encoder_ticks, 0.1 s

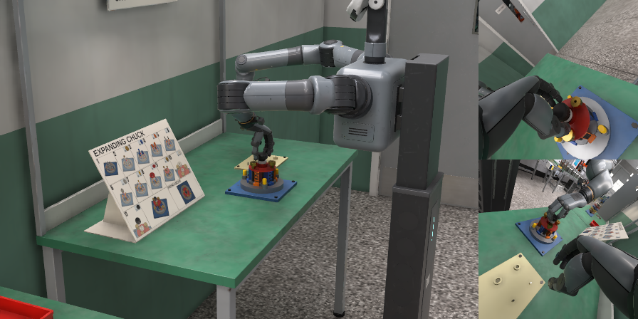R joints 81 58 -83 66 137 -81 -93, 610 -239 172, 0 0 -100, -35 94 0, 28, tips 17 25 123, 26 69 125, 6 70 124, -13 41 66. L joints 79 53 -84 117 103 -42 -31, 445 -38 134, 0 -1 -100, 19 98 -1, 46, tips 17 -15 124, 26 -78 125, 6 -78 125, -13 -40 66. Torso joints 692. Base. Camera -497 1934 813, 44 -84 -31, -89 -46 0
2974,2712,1098,2798,3605,1121,988,28,17,25,123,26,69,125,6,70,124,-13,41,66,2944,2648,1091,3375,3220,1566,1698,46,17,-15,124,26,-78,125,6,-78,125,-13,-40,66,692,0,0,2048

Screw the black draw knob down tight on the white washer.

2974,2712,1098,2797,3605,1121,987,28,18,25,123,26,69,125,6,70,125,-13,40,67,2944,2648,1090,3375,3218,1567,1701,46,17,-15,124,26,-77,125,6,-78,125,-13,-40,66,692,0,0,2048
